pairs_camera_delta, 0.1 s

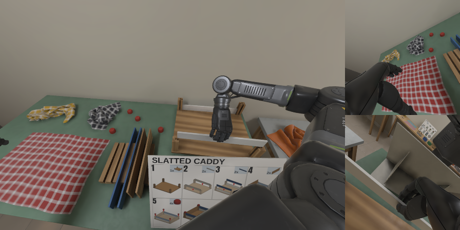R 213 96 561, 2 71 70, -5 70 -71, 3, tips 15 38 124, 21 56 125, 4 55 125, -12 53 122, -28 52 109. L -480 118 325, 0 71 71, 26 69 -68, 96, tips 15 12 123, 21 -106 124, 4 -106 125, -13 -107 122, -28 -104 102. Base. Head -25 45. Camera 627, 0 -71 -71

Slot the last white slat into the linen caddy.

R: position x=+3 y=+4 z=-2 rotation rx=+0.1 ry=-0.4 rz=-0.7 grip=-3 thumb thumb_x=-2 thumb_y=+15 thumb_z=-6 index index_x=-1 index_y=-9 index_z=-3 middle middle_x=+1 middle_y=-4 middle_z=-2 ring ring_x=+0 ring_y=-2 ring_z=-1 little little_x=+0 little_y=+1 little_z=+0 | L: position x=+0 y=+0 z=+0 rotation rx=+0.0 ry=+0.0 rz=+0.0
